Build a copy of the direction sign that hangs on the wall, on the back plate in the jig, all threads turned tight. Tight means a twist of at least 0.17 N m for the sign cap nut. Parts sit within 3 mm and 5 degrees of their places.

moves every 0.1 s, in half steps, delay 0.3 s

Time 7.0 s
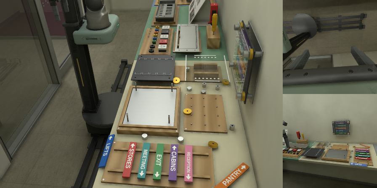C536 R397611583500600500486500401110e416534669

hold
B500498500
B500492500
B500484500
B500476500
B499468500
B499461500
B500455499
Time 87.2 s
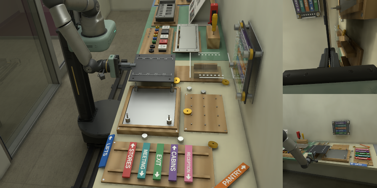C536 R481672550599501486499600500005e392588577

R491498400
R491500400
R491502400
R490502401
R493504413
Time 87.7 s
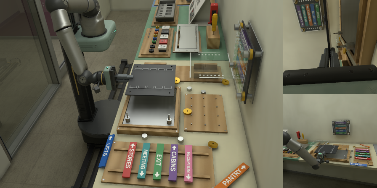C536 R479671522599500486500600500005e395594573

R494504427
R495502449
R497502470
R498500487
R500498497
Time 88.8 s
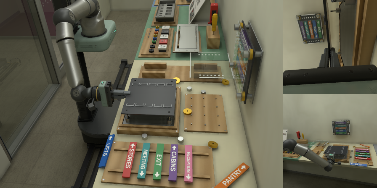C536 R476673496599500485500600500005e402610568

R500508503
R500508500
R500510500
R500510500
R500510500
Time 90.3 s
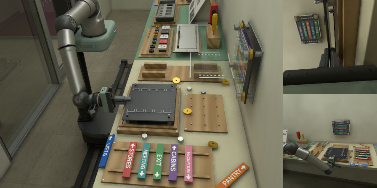C536 R476681496599498484502600500005e402618566

hold
hold
R499496501
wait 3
R500500500500500503510
R500500500500498503507
R490502502
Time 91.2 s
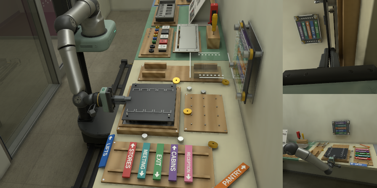C536 R476681496599498484502600500005e401618566

R479504502
R465500506
R457494509
R454478512
R464460519500500503500
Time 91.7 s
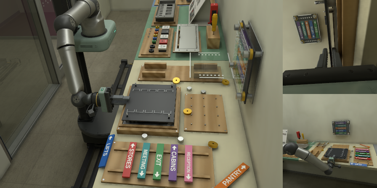C536 R474681496599499485501600500012e401617567

R494458530502500513500
R523464543504500522500
R544470553504500531500
R552472561504500534500
R561476567504498534500
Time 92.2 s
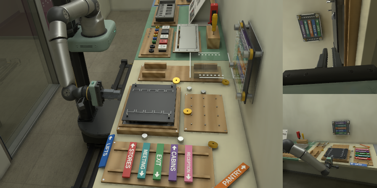C536 R465674501599503485497600501012e395605570

R564482569506498532500
R561490567506500532500
R557496565504500534500
R555500564506500535500
R560502565506500535500
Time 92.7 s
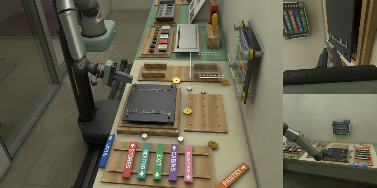C536 R480667518593533486467594505012e407577580

R560504568506498535500
R560506571506498535500
R561506572506500535500
R561506572506500535500
R561506572504500534500
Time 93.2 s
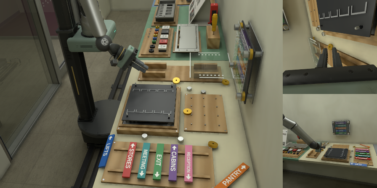C536 R495667535579560488441580509012e424560593

R560506571503500535500
R560504571505500537500
R561504572506500535506
R561504572506502535500
R559504572506502535512
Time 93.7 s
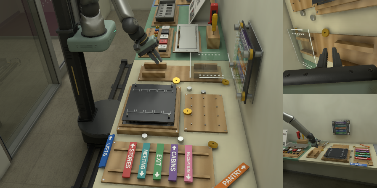C536 R512669555555583492418556512012e446552610

R560502574506500535500
R557502571506500535508
R553502564504500531500
R544502553504500525500
R529502537502500518500
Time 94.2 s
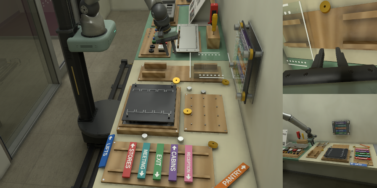C536 R530670577521598497403522514030e471555632

R517502523502500510500
R508500510
R501500501500500500503
hold
hold
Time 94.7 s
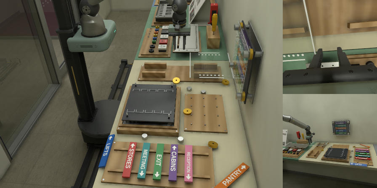C536 R540670590500600500401500515038e484563641

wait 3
R500502500
hold
R500502500
hold
hold
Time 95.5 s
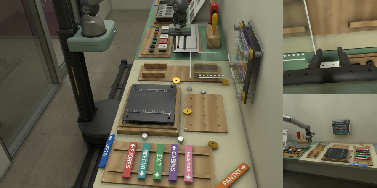C536 R540670590500600500401500515041e484563641

B500499500
B500496500
B500492500
B500486500
B500480500
B500474500
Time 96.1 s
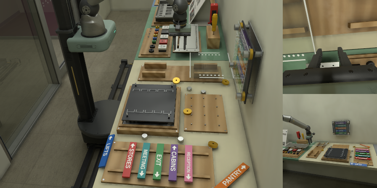C536 R540670589500600500401500515041e484563641

B500468500
B500463500
B500459500
B500454500
B500450500
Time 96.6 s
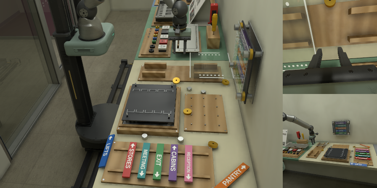C536 R538670575500600500401500515041e482563629

B499446500
B499442500
R500500500 B500438500
B500436499
B500434499
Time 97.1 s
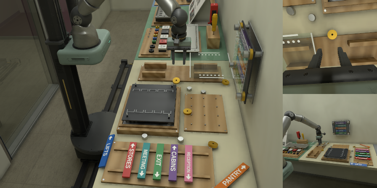C536 R534670548500600500401500515041e478563602

B500432500
B499430500
B499429500
B500428500
B500429500
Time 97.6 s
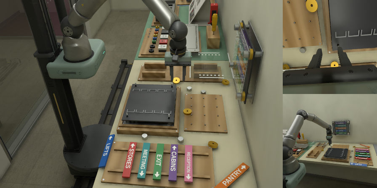C536 R529670511500600500401500515041e473563566

B500429500
B500430500
B500431500
B500434500
B499436500
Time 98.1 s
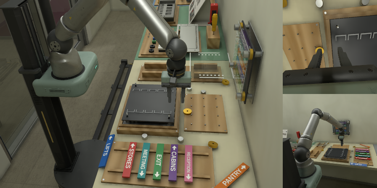C536 R523670471500600500401500515041e466563527

B499438499
B500441499
B500445500
B500449500
B500454500
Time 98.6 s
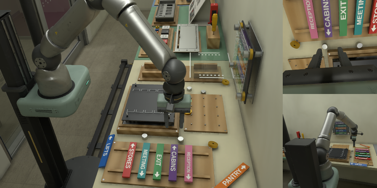C536 R517670435500600500401500515041e461563490

B500458500
B500463500
B500468500
B500474500
B500480500
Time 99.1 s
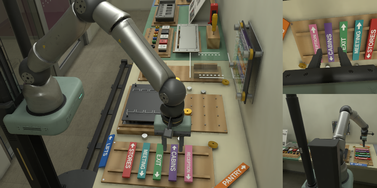C536 R513670409500600500401500515041e457563463

B500485500
B500491500
hold
hold
hold
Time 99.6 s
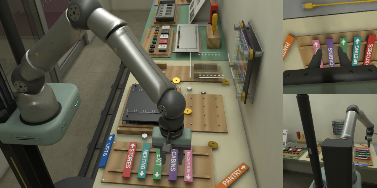C536 R511670397500600500401500515041e455563449

hold
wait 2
R502502510
R504506522
R506510544
R508514559
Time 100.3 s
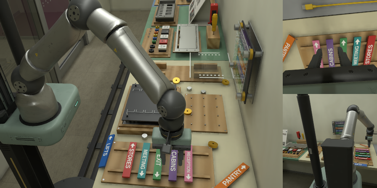C536 R511670397500600500401500515041e455563449

R512516567
R511514565
R508510548
R504506528
R502504513
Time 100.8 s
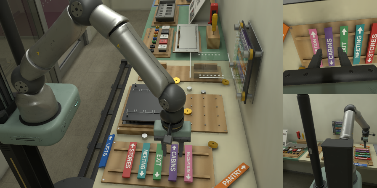C536 R513673408500600500401500515041e455562455

hold
hold
R500500500
hold
hold
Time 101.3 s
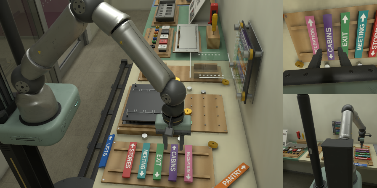C536 R514675417500600500401500515041e455562459

hold
R500500503
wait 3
R500508500
R500520500
R501538499501500501500
R501548499
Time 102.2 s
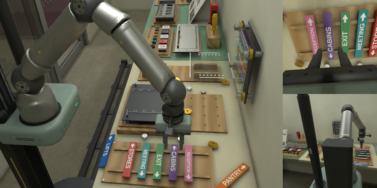C536 R514675417500600500401500515041e455562459

R500546497
R499538501
R500530500
R500522500
R500510500
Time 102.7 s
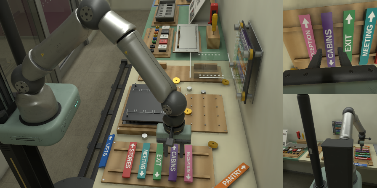C536 R514686417500600500401500515041e460567457

R500504500
hold
R500500500500500500492
hold
hold
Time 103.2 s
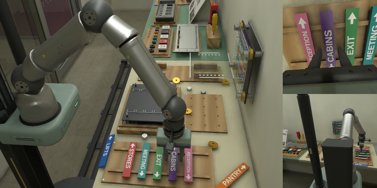C536 R515690417500600500401500515041e462570456

hold
R499500499500500500468
hold
R500500500
hold
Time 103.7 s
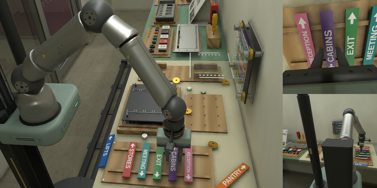C536 R515690417500600500401500515025e461570456

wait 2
R500488500
R500474500
R500450500
R502434507
R502436537
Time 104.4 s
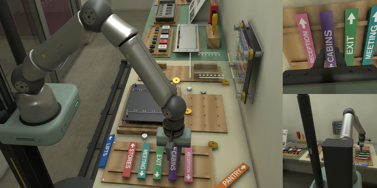C536 R514688417500600500401500515025e461569456

R500450571500500503500
R501470593500500506500
R503486603500500506500
R505492605499500504500
R502494605499500504500
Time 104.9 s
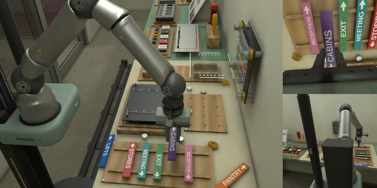C536 R515673428499600500401499515025e454560463

R502494605500500506500
R503494603
R503492603500500503500
R502492605500500506500
R503494606
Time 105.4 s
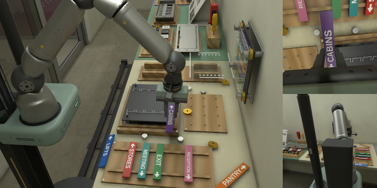C536 R516671457494600500401494515025e451558478

R502498602500500503500
R501514585500500503500
R502530564500500503500
R502532534
R501526511
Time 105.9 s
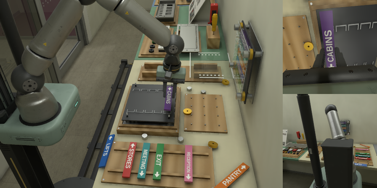C536 R516670483491600500402491515025e448559491

R501514501
hold
hold
R500502500
R499506501
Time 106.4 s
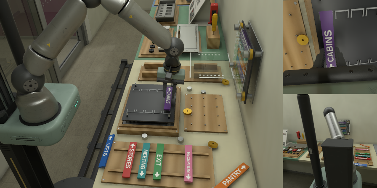C536 R517677492490599500402490515025e451563496

R499508501500498500500
R499510501
R500510500
R500508500
R500504503
R500502503
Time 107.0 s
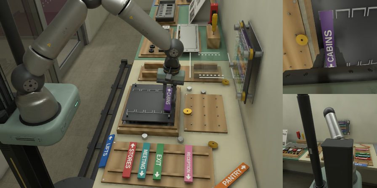C536 R517678492490600500402490514025e452564496

R501502501503500500500
R501502499506500500500
R501502499
R501502499500500497500
R500502500498500487500
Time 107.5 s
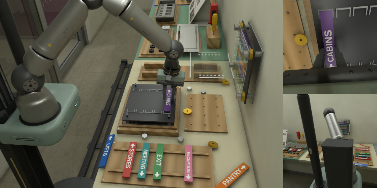C536 R517680493490599500402490514025e452564496

R500502500498500485500
R499502501498500487500
hold
hold
hold
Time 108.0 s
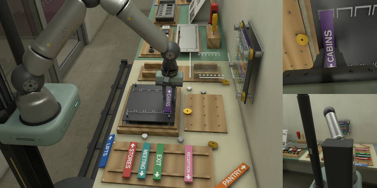C536 R517680493496600501401496514025e450562496

R500500500500500500510
R500500500500500500504
R500496500
R500488500
R500474497
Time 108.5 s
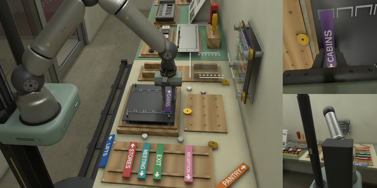C536 R517681493500600500401500515035e449562496

R497458494
R490458478
R479474443
R471492416500500500503
R465502408
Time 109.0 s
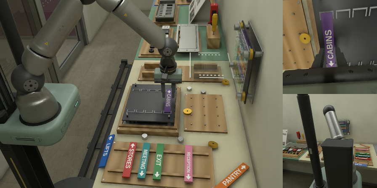C536 R517676492500600500401500515029e447559495

R463506410
R465506408
R466506407500502500503
R465504408
R465506408499500501500
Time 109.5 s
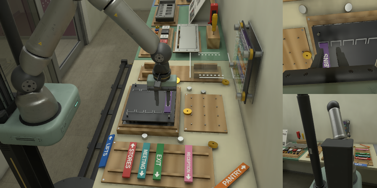C536 R508672471500600501401500514032e443552485

R465506408
R465506408500500500504
R465506408
R468506414
R471504425
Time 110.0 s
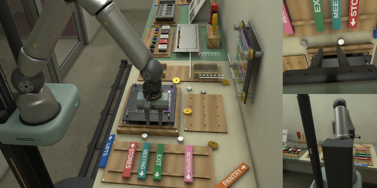C536 R498674445500600500401500515035e442550472

R476502443
R486502462
R492502479
hold
hold
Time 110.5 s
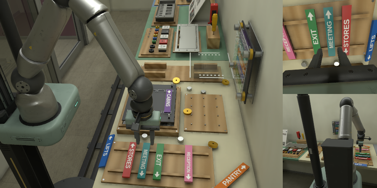C536 R490675423500600501401500515039e441550461

hold
R500510500
R500522500
R501536501497500500500
R500546503
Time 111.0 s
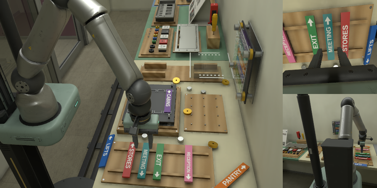C536 R489675421500600501401500515039e442550460

R501546501
R500538500
R500530500
R500522500
R500512500
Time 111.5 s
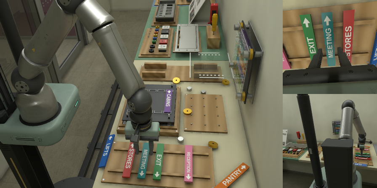C536 R489685421500600499401500515039e448555458

hold
hold
R500500500500500500493
hold
hold
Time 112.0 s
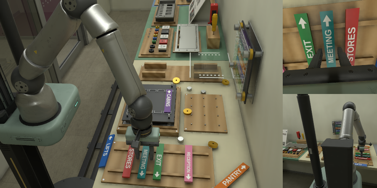C536 R489690421500600499401500515039e450557456

hold
R500500500500500500468
hold
hold
hold
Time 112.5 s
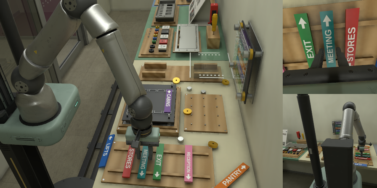C536 R489690421500600499401500515025e450557456

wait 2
R500488500
R500472500
R499450501
R500434508
R509436535
R517452567500500503500
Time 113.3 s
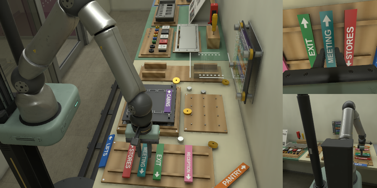C536 R489686421500600499401500515025e449556457

R523472591500500506500
R526488599500500506500
R526496602499500504500
R526496602499500504500
R526494602500500503500
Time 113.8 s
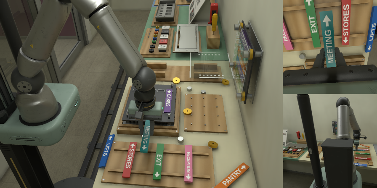C536 R493673437498600499401498515025e440549468

R526494602502500504500
R524494601502500504500
R524494601500500503500
R526494602500500503500
R526498599500500503500
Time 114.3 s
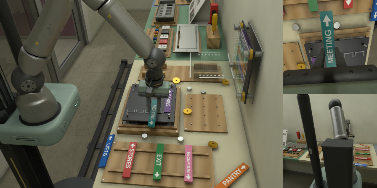C536 R500672463494600499401494515025e441550482

R521514581500500503500
R514532562500500503500
R509534532
R503526511
R500514500
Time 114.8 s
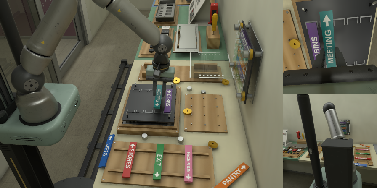C536 R506672490491600498402491515025e443555494

hold
hold
hold
R500500500
R500502500501498501500
R500506500
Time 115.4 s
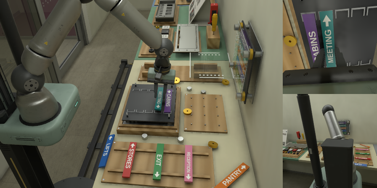C536 R507678494490600499402491515025e446559497

R500510500
R499508501
R499504501
R501502501503500500500
R501502501
R501502499503500500500
